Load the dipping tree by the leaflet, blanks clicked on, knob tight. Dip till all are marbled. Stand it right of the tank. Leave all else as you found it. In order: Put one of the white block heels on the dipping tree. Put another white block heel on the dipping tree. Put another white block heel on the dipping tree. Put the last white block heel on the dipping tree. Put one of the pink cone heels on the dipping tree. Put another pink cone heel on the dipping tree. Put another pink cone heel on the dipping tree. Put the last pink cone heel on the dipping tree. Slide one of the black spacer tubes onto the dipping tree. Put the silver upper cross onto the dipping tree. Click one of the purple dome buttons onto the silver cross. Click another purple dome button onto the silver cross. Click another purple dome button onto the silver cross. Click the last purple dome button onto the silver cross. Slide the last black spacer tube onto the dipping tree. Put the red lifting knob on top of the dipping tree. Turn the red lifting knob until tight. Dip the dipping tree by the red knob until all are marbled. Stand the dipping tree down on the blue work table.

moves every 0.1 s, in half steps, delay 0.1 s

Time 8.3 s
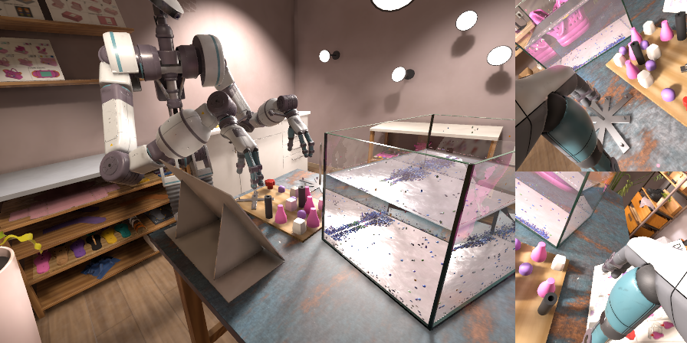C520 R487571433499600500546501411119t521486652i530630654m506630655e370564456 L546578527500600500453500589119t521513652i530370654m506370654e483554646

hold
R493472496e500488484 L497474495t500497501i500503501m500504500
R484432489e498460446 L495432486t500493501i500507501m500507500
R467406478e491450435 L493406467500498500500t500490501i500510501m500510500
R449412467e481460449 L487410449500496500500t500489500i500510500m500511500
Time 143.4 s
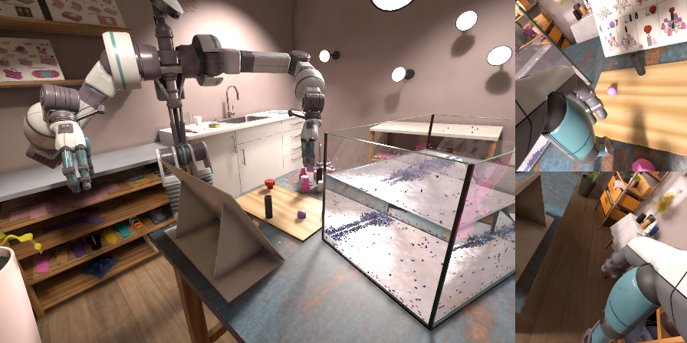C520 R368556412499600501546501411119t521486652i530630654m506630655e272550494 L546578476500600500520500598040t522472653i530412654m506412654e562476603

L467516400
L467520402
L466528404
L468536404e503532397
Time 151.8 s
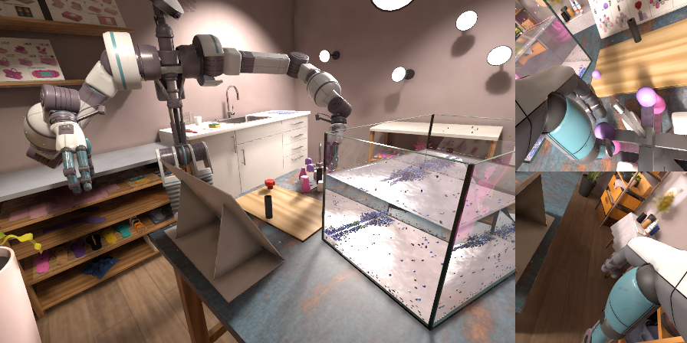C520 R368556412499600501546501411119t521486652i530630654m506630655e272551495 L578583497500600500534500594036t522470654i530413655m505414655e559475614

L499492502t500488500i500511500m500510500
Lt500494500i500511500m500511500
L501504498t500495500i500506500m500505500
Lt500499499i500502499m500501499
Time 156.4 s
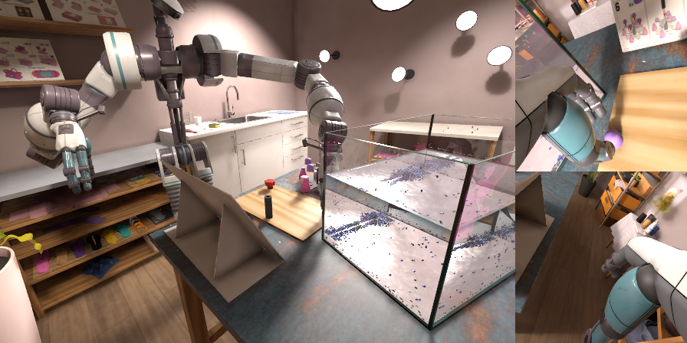C520 R368556412499600501546501411119t521486652i530630654m506630655e272551494 L555600433500600500522500597043t521474653i530410654m506410655e562492557

L501560502t500494500i500504500m500505500
L502530501m500505500
L500510500t500495500i500504500m500505500
Lt500496500i500504500m500505500
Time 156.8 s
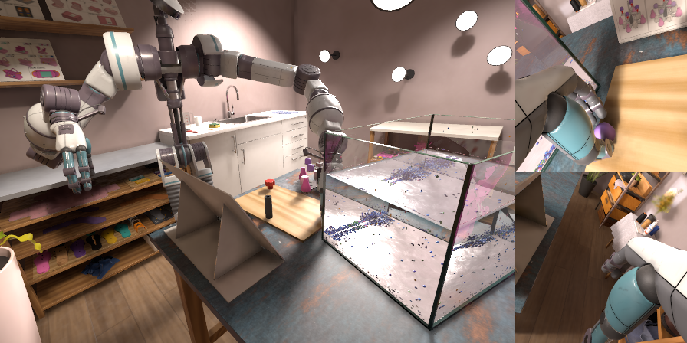C520 R368556412499600501546501411119t521486652i530630654m506630655e272551494 L555610433499600500522501598034t521469653i530414654m506415655e561497555

Lt500496500i500504500m500505500
Lt500496500i500504500m500505500
Lt500499500i500504500m500506500
Li499500500m500501500
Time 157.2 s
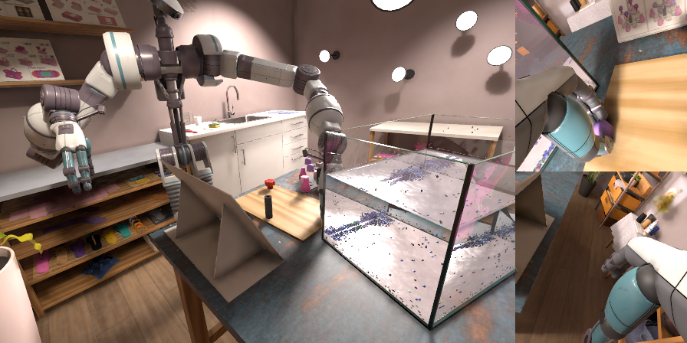C520 R368556412499600501546501411119t521486652i530630654m506630655e272551495 L555610434499600499522501598026t522466654i530418655m506420655e561497555

L500502500t500494499i500502500m500501499
Lt501489497i500504499m500502498
Lt501489497
Lt500489497i500507498m500505498
hold
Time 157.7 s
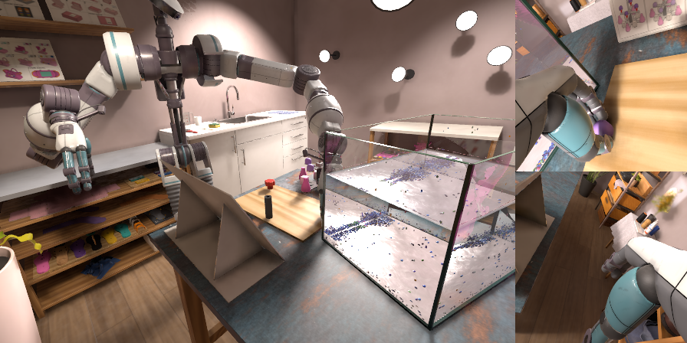C520 R368556412499600501546501411119t521486652i530630654m506630655e272551495 L555610434500600500522501598024t522464653i530418655m506420654e561497555

L500494500
L503454505e509468513
L509412511500498500500t501489498e516446531
L521396529500494500500t501488497i500507498e519440553
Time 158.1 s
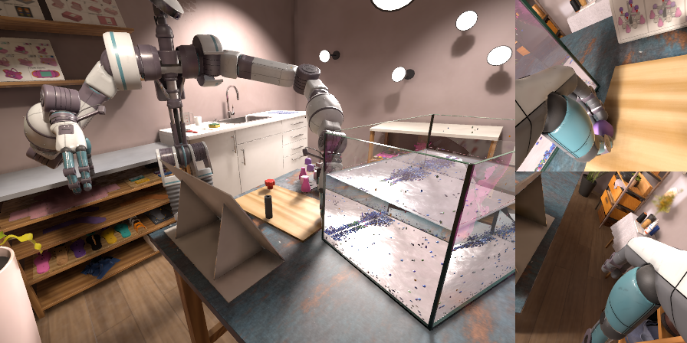C520 R368556412499600501546501411119t521486652i530630654m506630655e272551494 L555604434500600499521501598024t522464653i530419654m505421654e563491558

L529410552502490501500
L540422567502486501500
L547432577502484501500
L548450588501484502500
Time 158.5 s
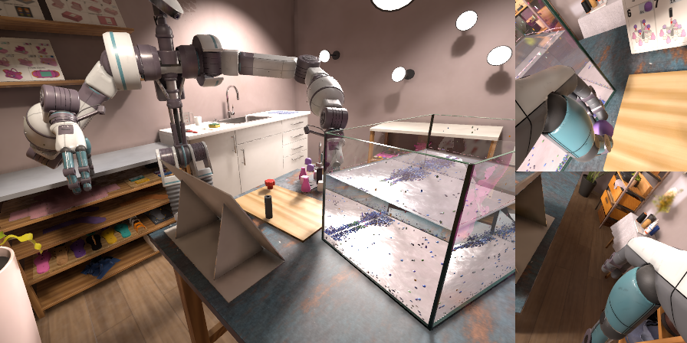C520 R368556412500600501546501411119t521486652i530630654m506630655e272551495 L562585445500600500513500599023t522464653i530419654m505421654e565482576

L547458592499484502500
L544466597500482500500
L541472600502482501500
L538478604502482501500
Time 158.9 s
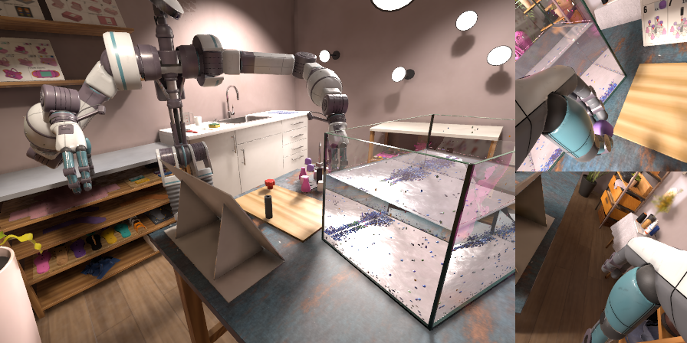C520 R368556412500600501546501411119t521486652i530630654m506630655e272551495 L572577465500600499500501600023t522464653i530419654m505421654e563476597

L533484607500482500500
L529490607500482500500
L524494608502482501500
L517498611502482501500
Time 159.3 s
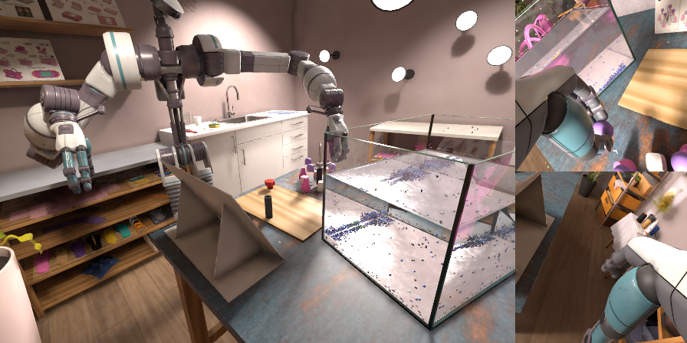C520 R368556412500600501546501411119t521486652i530630654m506630655e272551495 L578574488500600499487501599023t522464653i530419654m505421654e558471618

L513504611500482500500
L509512610500482500500e459482582
L504522605501482502500
L502534577501486502500
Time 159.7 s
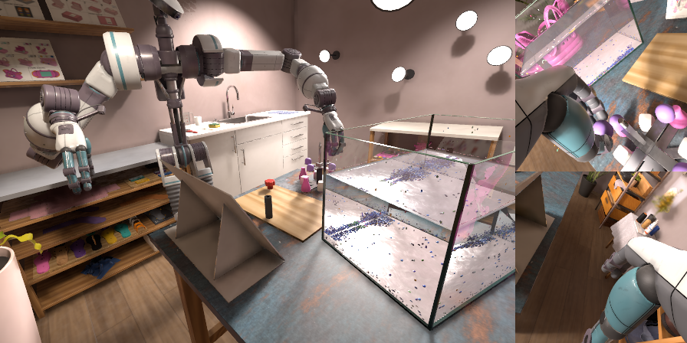C520 R368556412500600501546501411119t521486652i530630654m506630655e272551495 L581575511500600499474501596023t522464653i530419654m505421654e549467636

L501546548502492501500
L502530517
L501510502
L500500500
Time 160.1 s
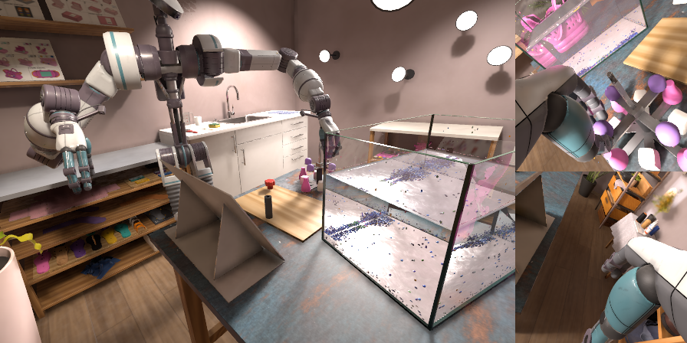C520 R368556412499600501546501411119t521486652i530630654m506630655e272551495 L581582520500600500469500595023t522464653i530419654m505421654e548466638

hold
L499500502
L496506505
L494514507
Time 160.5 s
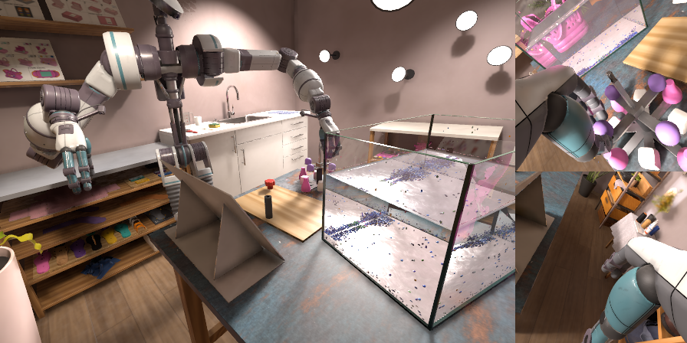C520 R368556412499600501546501411119t521486652i530630654m506630655e272551495 L581582521500600500469500595023t522464653i530419654m505421654e547466638

L497516503
L502516499
L502514499
L499514502
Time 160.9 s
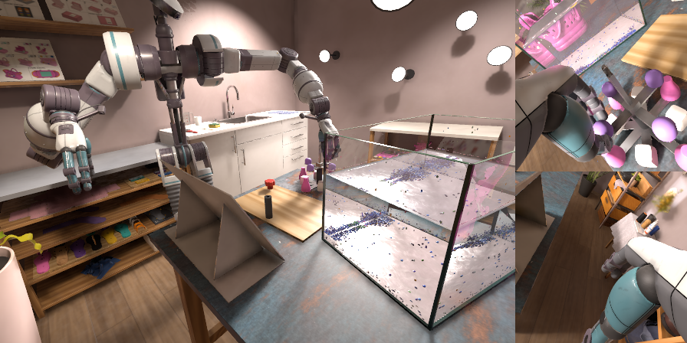C520 R368556412499600501546501411119t521486652i530630654m506630655e272551495 L581585521500600500469500595023t522464653i530419654m505421654e548467636

hold
hold
hold
L500500500
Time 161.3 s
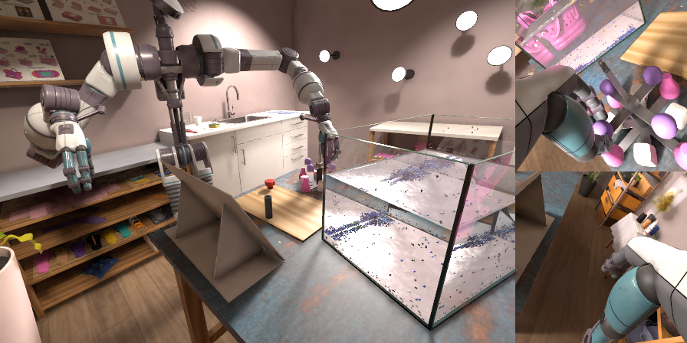C520 R368556412499600501546501411119t521486652i530630654m506630655e272551495 L581586522500600500469500595023t522464653i530419654m505421654e548467636

Lt500491498i499506499m501504499
L500506500t500497500i500502500m500501500
L500508500t500501500i500499500m500499500
L500506500
Li500499500m500499500
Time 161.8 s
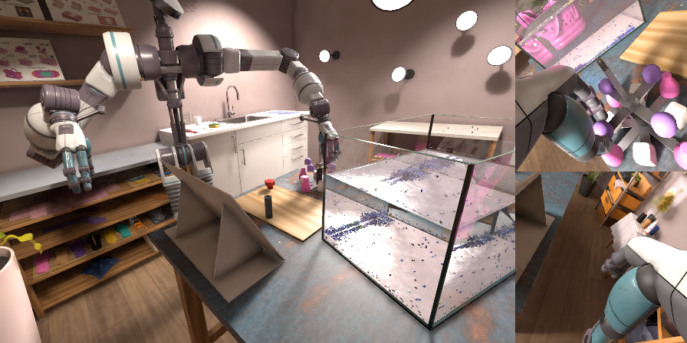C520 R368556412499600501546501411119t521486652i530630654m506630655e272551495 L581587522500600500469500595027t521466653i530418655m506419655e549467636

Lt500501500i500499500m500499500
Lt500503500i500497500m500497500
Lt500506500i500494500m500493500
L500498500t500505500i500495500m500495500
L499478498t500502500i500498500
L497460497t500496500i500502500m500503500
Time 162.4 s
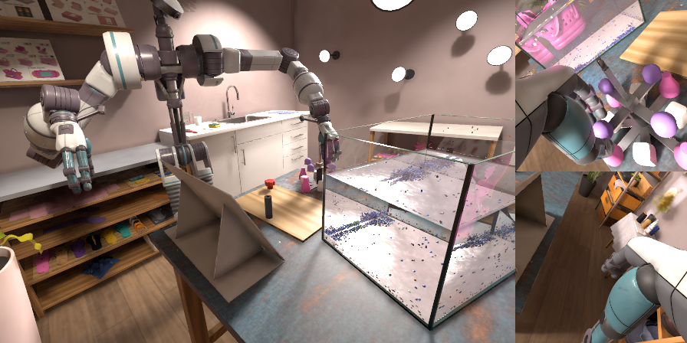C520 R368556412499600501546501411119t521486652i530630654m506630655e272551495 L581587522500600500469500595038t521471653i530412655m505413655e548467636

L498468499t500492500i500506500m500507500
L498492501t500489500i500509500m500510500
Lt500489500i500511500m500511500
Lt500496500m500506500
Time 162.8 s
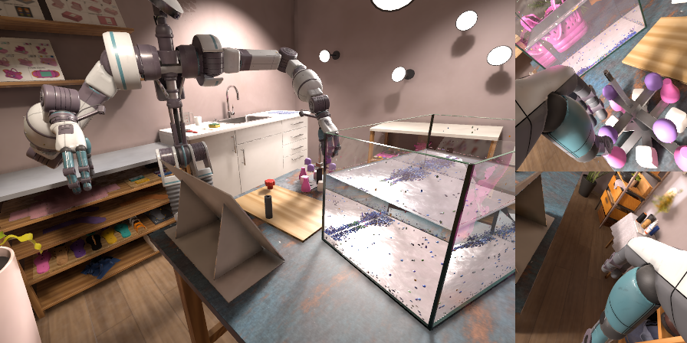C520 R368556412499600501546501411119t521486652i530630654m506630655e272551495 L580582521500600500469500595021t521462653i530419655m506421655e547466638

Lt500496500i500505500m500505500
Lt500496499i499503499m500502499
L500500500t501483494i499510496m501506497
L500504500t500499500i500501500m500501500
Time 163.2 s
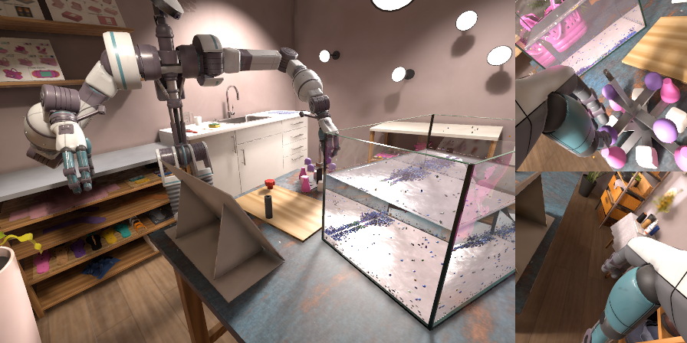C520 R368556412499600501546501411119t521486652i530630654m506630655e272551495 L580582521500600500469500595008t522456653i530427654m506428654e547466638

L500516500t501492497i500506498m500503499
L500530500t502486495i500510497m500505498
L500538500t500506502i500498501m500498501
L497546503t500506502i500494502
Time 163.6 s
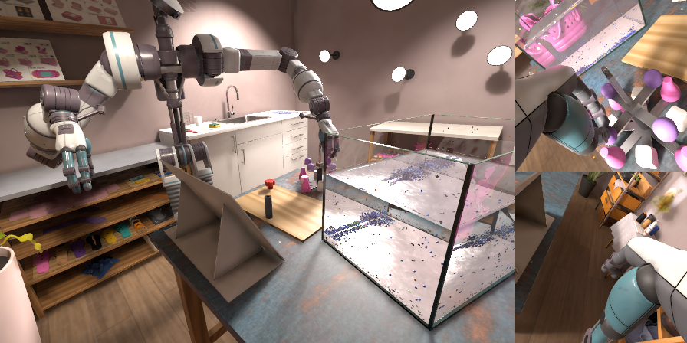C520 R368556412500600501546501411119t521486652i530630654m506630655e272550495 L581584521500600499469501595000t521450651i530433652m506430653e548466636

L497546503t501501501i500496501m500499501
hold
hold
hold
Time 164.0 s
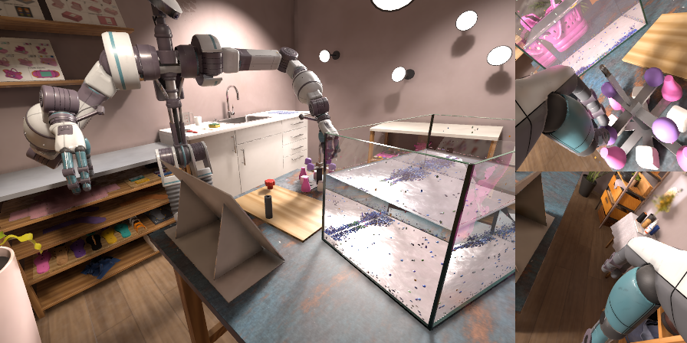C520 R367557413500600501546501411119t521486652i530630654m506630655e272551495 L581585521501600500469501595003t521452652i530429653m505430652e549467636

L496504505t501499500e493506511
L497464503t501501500i500499500m500498502e482498528
L490424491t500507501i500495501m500495502
L481392478t500514501i500489501m500490501
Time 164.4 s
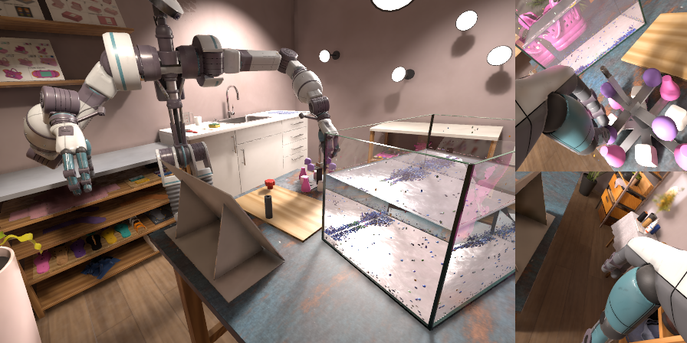C520 R369557412499600501546501411119t521486652i530630654m506630655e272551494 L581580521500600501469499595003t522452652i530429653m505428654e546466640

L460400464t500516501i500487501m500487500
L446414446500502500500t500515500i500487500m500486500
L437434433500504500500t500511500i500490500m500490500
L433450426
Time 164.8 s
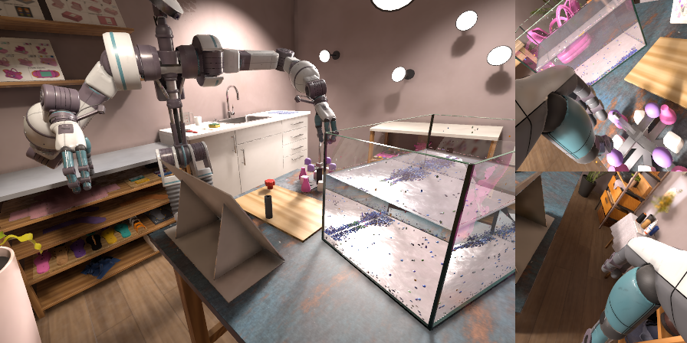C520 R368556412500600501546501411119t521486652i530630654m506630655e272551494 L571560512500600500470500595036t522470653i530414654m505413654e545465641

L429460420501502502500
L425468419501504502500
L421478418500504500500
L419486418
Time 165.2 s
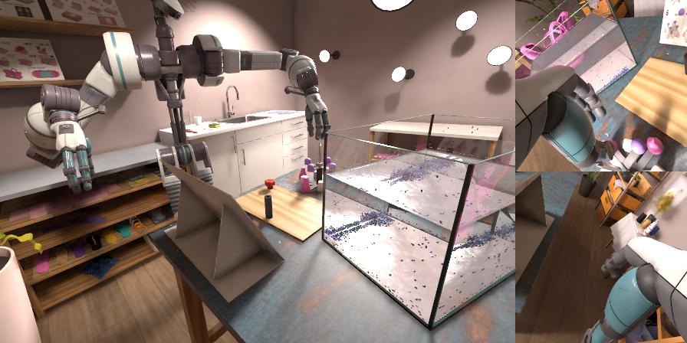C520 R368556412499600501546501411119t521486652i530630654m506630655e272551494 L556552495500600500472500596044t521474653i530410654m505410654e553467629

L419494416500502500500
L421500416500504500500
L421508416e537516396
L421514418500502500500e533516389
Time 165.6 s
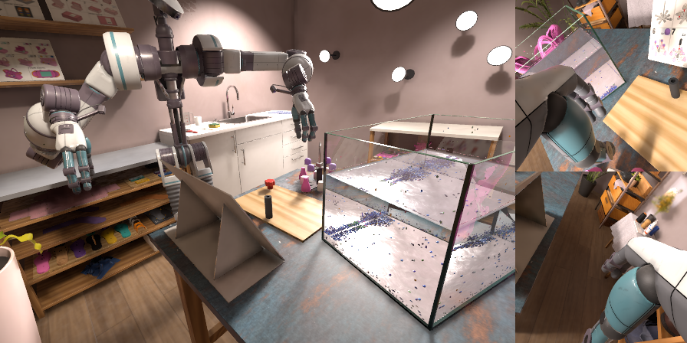C520 R368556412499600501546501411119t521486652i530630654m506630655e272551494 L539551478500600500474500596044t521474653i530410654m505410654e561471609

L421518418500502500500e527518385
L422528421500504500500e522524384
L425536419e515528384
L427546424e507534384
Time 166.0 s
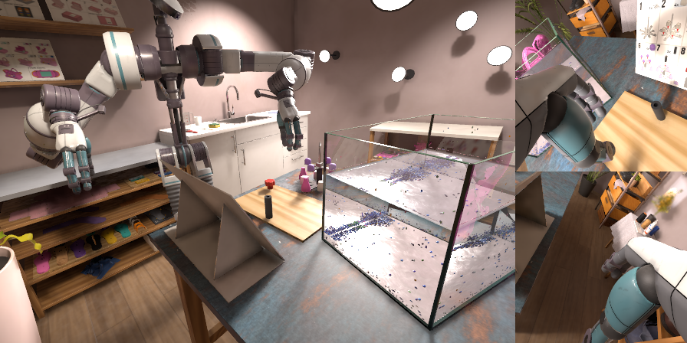C520 R368556412499600501546501411119t521486652i530630654m506630655e272551494 L523555460500600501475499597044t521474653i530410654m505410654e566476584

L431554427498502499500e499538390
L437570435500504500500e493544396
L445584443e489552410
L456590455e485554427
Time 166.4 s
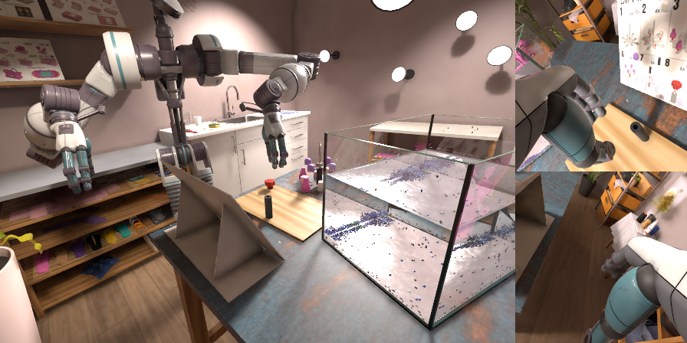C520 R368556412499600501546501411119t521486652i530630654m506630655e272551494 L508568445500600501477499597044t522474653i530410654m505410654e564485561

L472590472e486550453
L485574486e488540476
L496546499e494524492
L499516502
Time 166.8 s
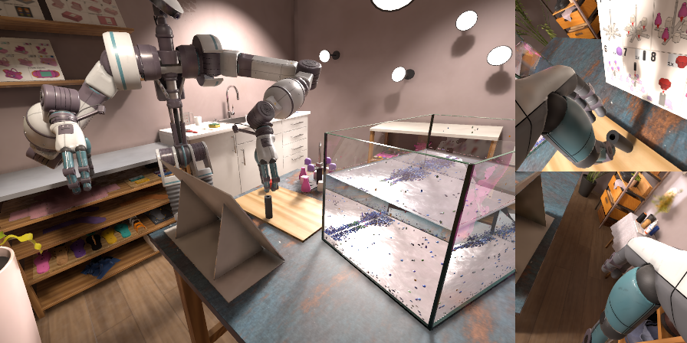C520 R368556412499600501546501411119t521486652i530630654m506630655e272551494 L503585439500600501477499597044t522474653i530410654m505410654e562493553

hold
hold
hold
hold
L502536499498502501500
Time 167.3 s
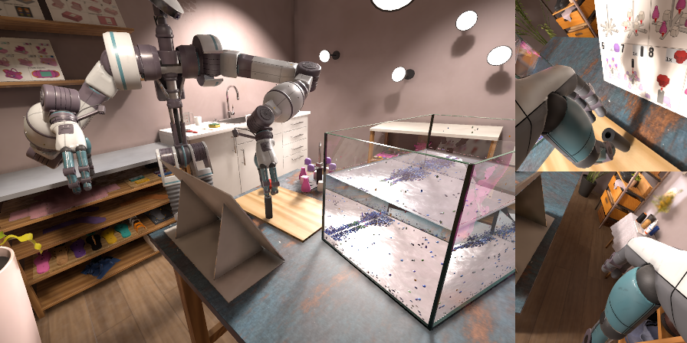C520 R368556412499600501546501411119t521486652i530630654m506630655e272551495 L503586439500600500477500597044t522474653i530410654m505410654e562494554

L503568497t500498500i500501500m500502500
L500564500t500495500i500504500m500505500
L501532498
L500512500t500496500i500504500m500505500
